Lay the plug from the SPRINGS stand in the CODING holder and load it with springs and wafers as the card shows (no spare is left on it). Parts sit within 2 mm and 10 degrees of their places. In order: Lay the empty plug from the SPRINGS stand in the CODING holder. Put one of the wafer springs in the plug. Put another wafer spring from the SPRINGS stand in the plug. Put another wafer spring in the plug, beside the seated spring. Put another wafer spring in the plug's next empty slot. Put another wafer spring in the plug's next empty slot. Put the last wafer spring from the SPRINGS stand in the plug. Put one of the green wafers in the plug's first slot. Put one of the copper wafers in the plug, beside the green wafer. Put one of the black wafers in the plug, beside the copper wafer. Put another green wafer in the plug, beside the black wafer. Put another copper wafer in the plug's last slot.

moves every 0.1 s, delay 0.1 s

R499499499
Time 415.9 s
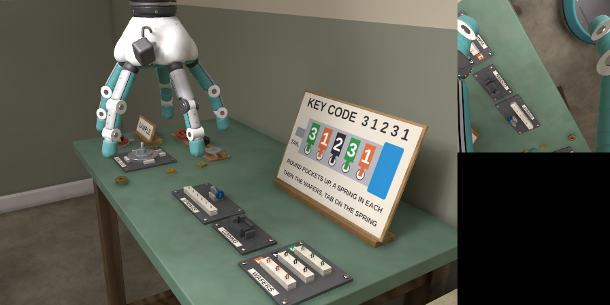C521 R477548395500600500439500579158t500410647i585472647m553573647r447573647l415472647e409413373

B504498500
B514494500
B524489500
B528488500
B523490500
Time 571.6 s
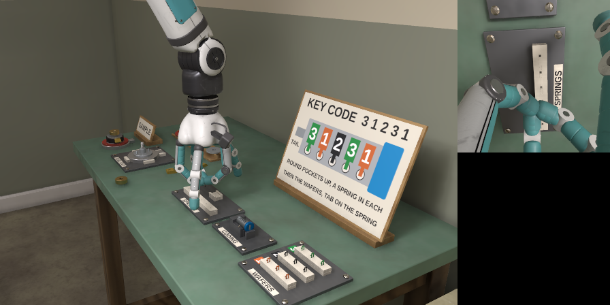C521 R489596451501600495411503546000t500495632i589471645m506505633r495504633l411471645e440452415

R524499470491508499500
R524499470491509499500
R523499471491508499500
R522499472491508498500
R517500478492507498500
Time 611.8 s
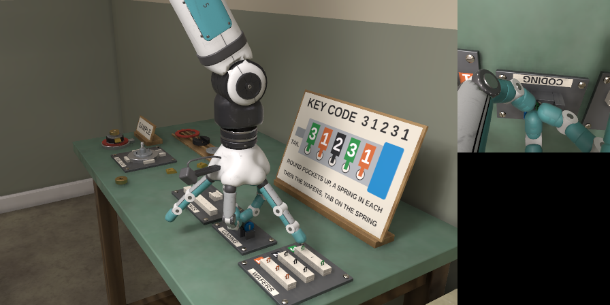C521 R504599420501600502530498595007t500489633i613463629m507509633r493509633l387463629e452452395

R498499500
R497499500
R497499500
R497499500
R497499500
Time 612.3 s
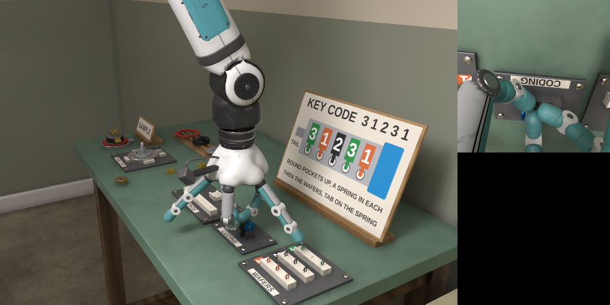C521 R503599420501600502530498595007t500489633i613463629m507509633r493509633l387463629e451452396

R496499500
R496499500
hold
R499498500
R499496500
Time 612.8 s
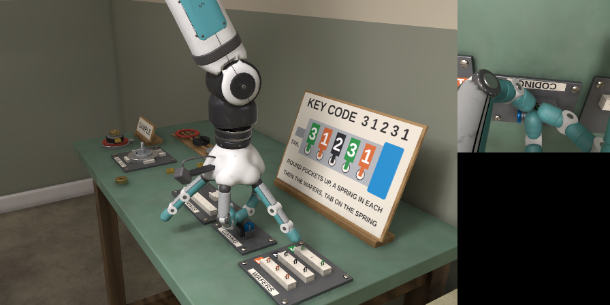C521 R502599421501600502530498595007t500489633i613463629m507509633r493509633l387463629e451451396

R499494500
hold
hold
hold
hold
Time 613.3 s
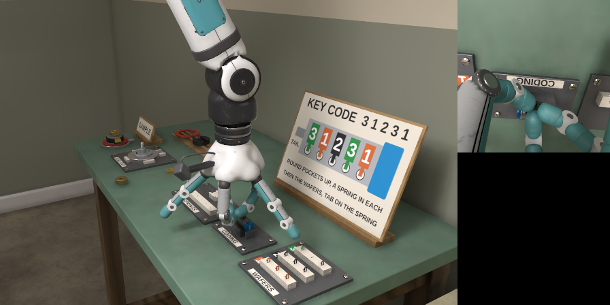C521 R502598421501600502530498595007t500489633i613463629m507509633r493509633l387463629e450450396

hold
hold
hold
hold
hold
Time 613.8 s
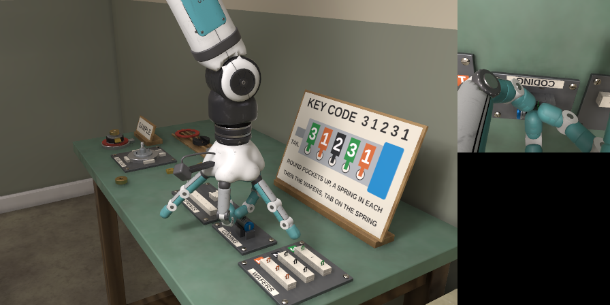C521 R502598421501600502530498595007t500489633i613463629m507509633r493509633l387463629e450450396

R500497499500503500500
R500495500500507500500
R501494502500511500500
R503495505500513500500
R504497506500514500500
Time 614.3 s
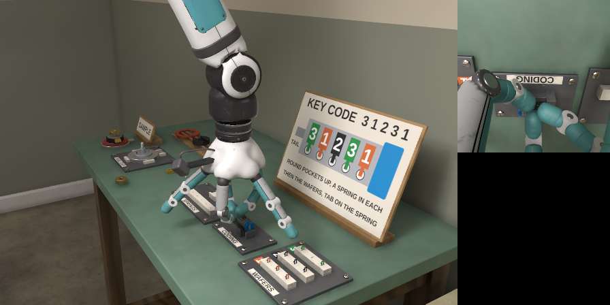C521 R502596421501600502539498592007t500489633i613463629m507509633r493509633l387463629e450449396

R504499506500513500500
R503500504500509500500
R502500503500505500500
hold
hold
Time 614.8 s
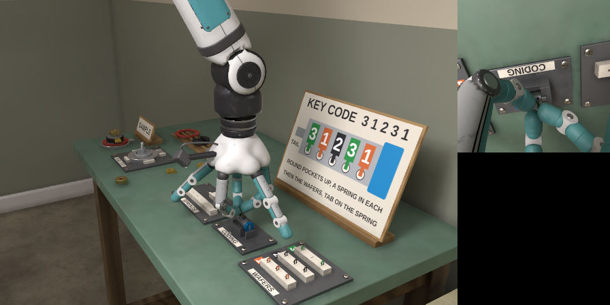C521 R504596424501600501556498583007t500489633i613463629m507509633r493509633l387463629e450451397

hold
hold
hold
R500499498
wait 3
R500500499
R500502499
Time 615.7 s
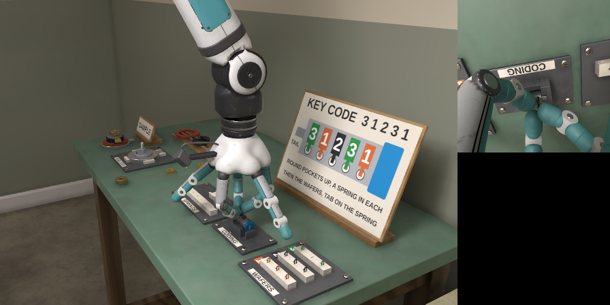C521 R505596424501600501557498582007t500489633i613463629m507509633r493509633l387463629e450451397

R500503499
R499503499
hold
R498501500
R498500501
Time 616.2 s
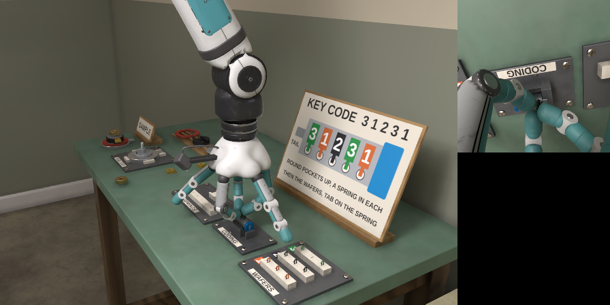C521 R505597424501600501557498582006t500489633i613463629m507509633r493509633l387463629e451452398

R498500502
Rm499500500
hold
R500499499
R501498498
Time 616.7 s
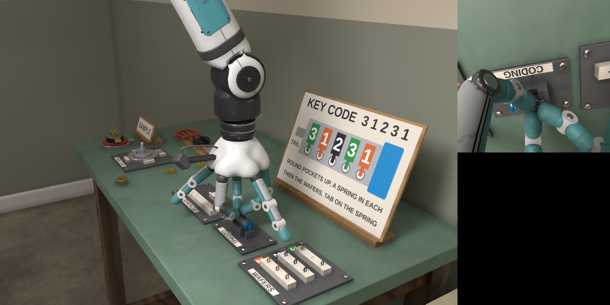C521 R504598425501600501557498582007t500489633i613463629m507509633r493509633l387463629e450452398

Rm498500500
R501498499m498500499
hold
R500499499
hold
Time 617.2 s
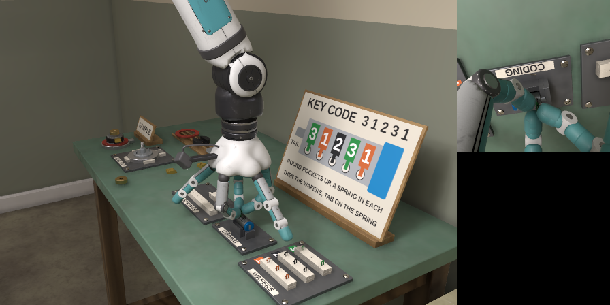C521 R505597425501600501557498582006t500489633i613463629m507509633r493509633l387463629e450452398

Rr501501499
hold
hold
R500497499m500499500r501500500
R500496499
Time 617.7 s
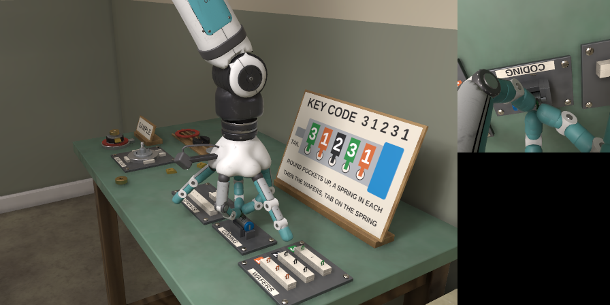C521 R505597425501600501557498582007t500489633i613463629m506509633r493509632l387463629e451452398

R499496499
R499497499500502500500
R499498500500504500500
R499499500500507500500
R498499500500511500500
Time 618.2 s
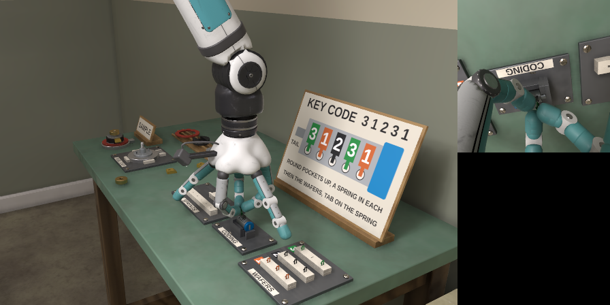C521 R505596425501600501560499580006t500489633i613463629m507509633r494509632l387463629e450451398

R498499500500514500500r500500501
R498499500500516500500
R498499500500517500500
R498499499500516500500
R498499499500513499500
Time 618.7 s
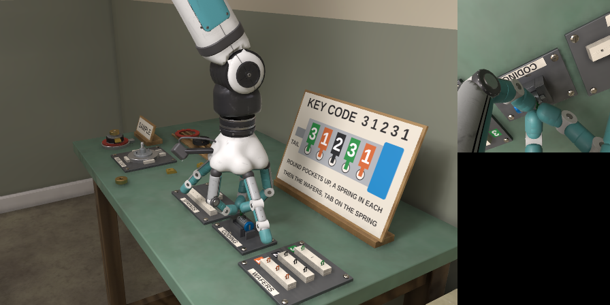C521 R504596425501600501580499560006t500489633i613463629m507509633r494509633l387463629e450451398

R499499500500509499500
R499499500500505500500
hold
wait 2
R499500499
R499501499
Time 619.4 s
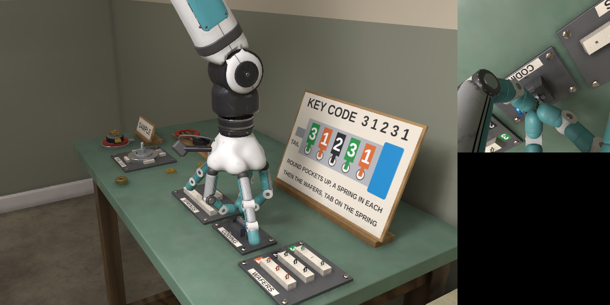C521 R504596425502600500586499551006t500489633i613463629m507509633r494509633l387463629e450450398

R499503499
R500503499
R499502499
R499500500
R498500501
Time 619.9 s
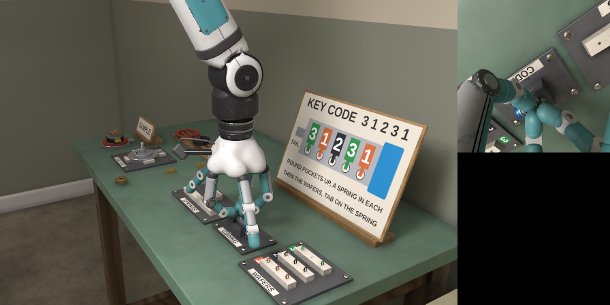C521 R504598425502600500586498551006t500489633i613463629m507509633r494509633l387463629e450451398

hold
R498499500
R499499500
hold
R501498498
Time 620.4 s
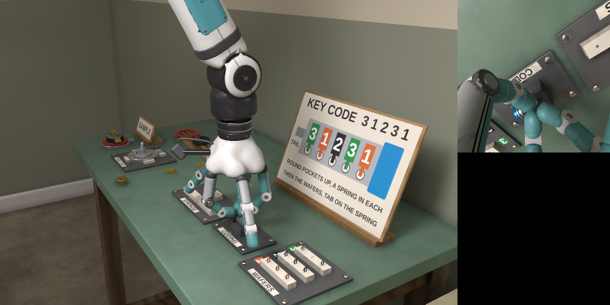C521 R503598426502600500586498551006t500489633i613463629m507509633r493509633l387463629e450451399

R501498498
R501498498
hold
R500499499r500500499
hold
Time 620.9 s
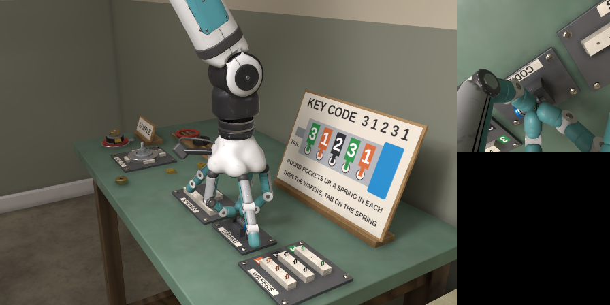C521 R504597425502600500586499551006t500489633i613463629m507509633r493509633l387463629e450451399

hold
hold
R499500499r501500500
R499501499
R500502499
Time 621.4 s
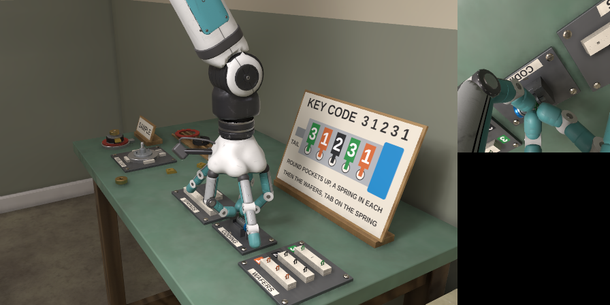C521 R504597425502600500586498551006t500489633i613463629m507509633r493509633l387463629e450451399

R500502500
R499501499
R498501499
R498500498
R498500498
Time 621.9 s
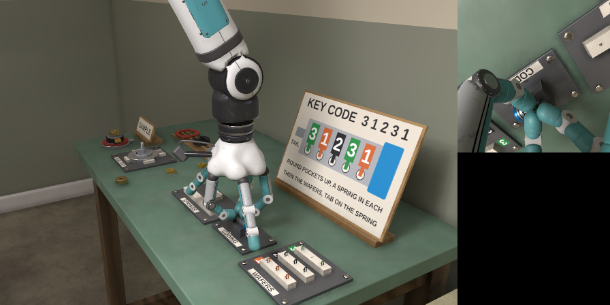C521 R504599425502600500586499551006t500489633i613463629m507509633r493509633l387463629e450452399

hold
hold
R499499499
hold
hold
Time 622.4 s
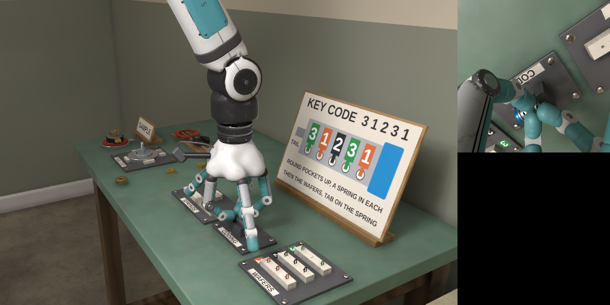C521 R503599425502600500586499551006t500489633i613463629m507509633r493509633l387463629e450452399

Rt500496500m502503500r499503500
Rt500494500m503505500r497505500
hold
Rr498503500
Rm501502500
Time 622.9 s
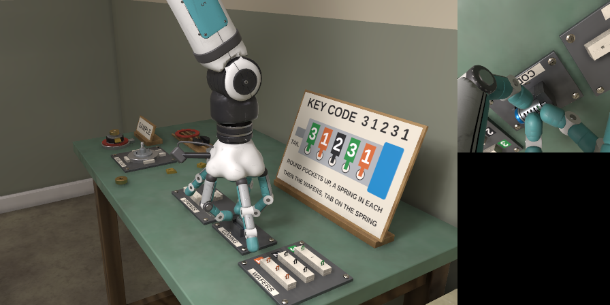C521 R503599425502600500586499551015t500484633i613463629m509512633r491513633l387463629e450452399

hold
hold
R499497499
R500495499
R502493495
R504494488
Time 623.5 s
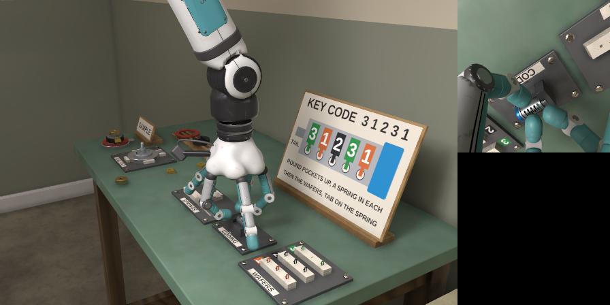C521 R503598425502600500586498551018t500483633i613463629m510514633r490514633l387463629e450452398

R508495477500500501500
R512497467499500502500
R515498460499500503500
R516500458499500503500
R515502460498500503500
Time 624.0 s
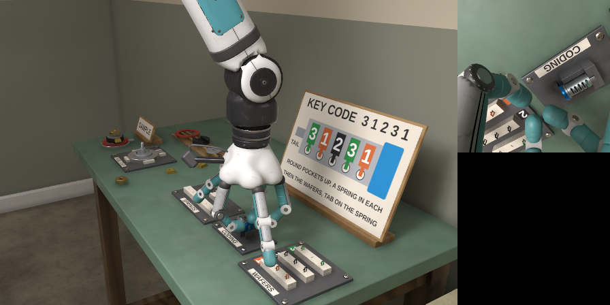C521 R509596409498600499586502551018t500483633i613463629m510514633r490514633l387463629e453451391

R513505465497500503500
R508509477497500503500
R504511489498500503500
R501509496498500503500
R500506499
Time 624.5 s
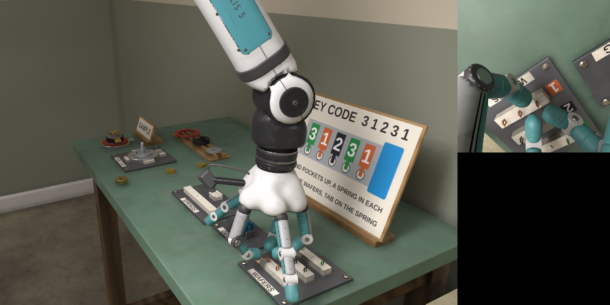C521 R514601396492600496586509551018t500483633i613463629m510514633r490514633l387463629e458457383

R499504500
R499502500
R499501500
hold
hold
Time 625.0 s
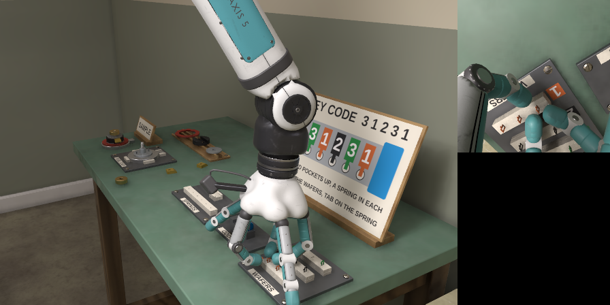C521 R514603396491599495586510551018t500483633i613463629m510514633r490514633l387463629e459460384

R499499499
hold
hold
hold
Rt500501500m499499500r501499500
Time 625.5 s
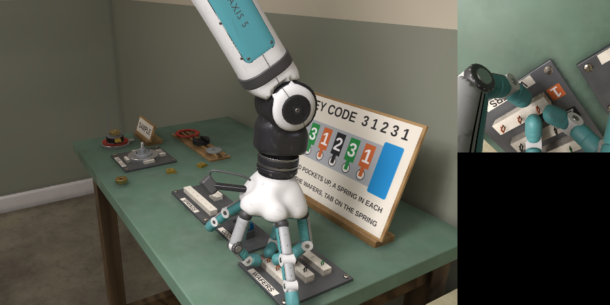C521 R514603396491599495586510551018t500483633i613463629m510514633r490514633l387463629e459460384

Rt500504500m497496500r503496500
Rt500505500
Rt500501499m499499499r501499499
Rt500505497i498501502m497496497r503496497l502501502
Rt500502500i501500500m499498500r501498500l500501500
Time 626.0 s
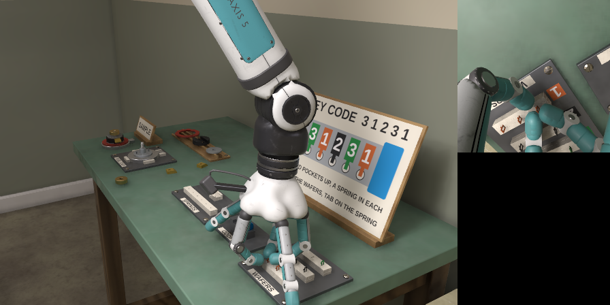C521 R514603396491599495586510551011t500487632i613463629m508511632r492511632l387463629e459460384

Rt500504498i498501502m498497498r502497498l501501501
Rt500505496i495502505m496495496r504495496l504501504
Rt500499501i501500500m499500501r500500501l499499499
hold
Rr500503502
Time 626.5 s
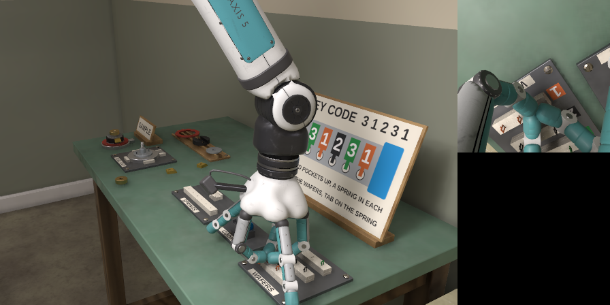C521 R514603396491599495586510551003t500491630i611464631m507508632r493507631l389464631e459460384

Rm500501501
Ri502499498r501502501
Rm499501500
R499497500
R499494500m499501500
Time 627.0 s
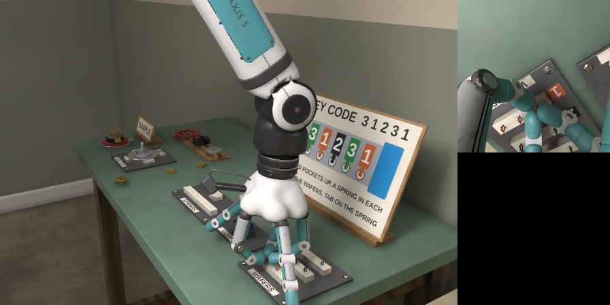C521 R514603396491599495586510551007t500489632i613463629m507509633r493509633l387463629e459460384

R499490500
R499485501r500500499
R495484513501500499500
R488486529501500498500r500499499
R484490541502500497500
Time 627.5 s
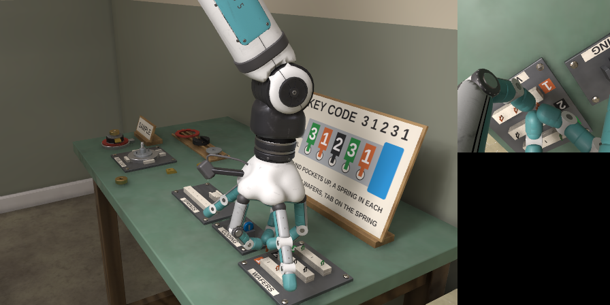C521 R513597400492600495586509551007t500489632i613463629m506510633r493510633l387463629e457455384

R482495545502500496500
R484499540503500496500m501500500
R487500532503500496500
R491500521502500497500
R494500514502500497500
